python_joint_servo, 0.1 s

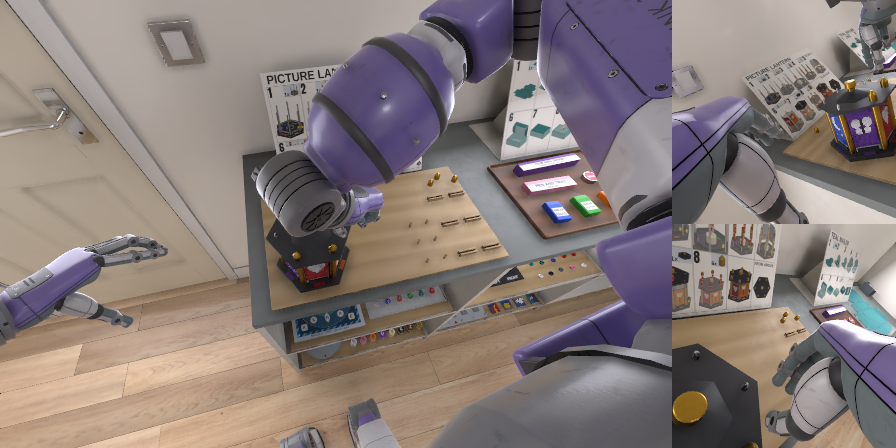R joints 116 25 -125 128 -108 99 -10, 354 -150 998, 4 -3 -100, 41 -91 4, 26, tips 15 26 124, 24 67 125, 6 67 125, -10 41 66. L joints 4 32 16 119 85 -72 -35, 366 207 993, 12 -45 -88, -67 62 -41, 96, tips 15 12 123, 21 -106 124, 4 -106 125, -13 -107 122. Torso joints 515. Base. Head -21 55. Camera 100 -25 1400, 54 -20 -82, -35 -94 0
right.servo_j([2.021, 0.436, -2.180, 2.241, -1.889, 1.721, -0.169])
right.gripper.move(0.026)
right.move_thumb(0.015, 0.026, 0.124)
right.move_index(0.024, 0.067, 0.125)
right.move_middle(0.006, 0.067, 0.125)
right.move_ring(-0.010, 0.041, 0.066)
left.servo_j([0.061, 0.563, 0.288, 2.076, 1.483, -1.255, -0.613])
left.gripper.move(0.096)
left.move_thumb(0.015, 0.012, 0.123)
left.move_index(0.021, -0.106, 0.124)
left.move_middle(0.004, -0.106, 0.125)
left.move_ring(-0.013, -0.107, 0.122)
torso.move(0.515)
base.move(0.000, 0.000, 0.000)
head.move(-0.359, 0.956)

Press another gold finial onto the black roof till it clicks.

right.servo_j([2.039, 0.586, -2.276, 2.245, -2.035, 1.643, -0.299])
right.gripper.move(0.025)
right.move_index(0.024, 0.068, 0.125)
right.move_ring(-0.010, 0.041, 0.065)
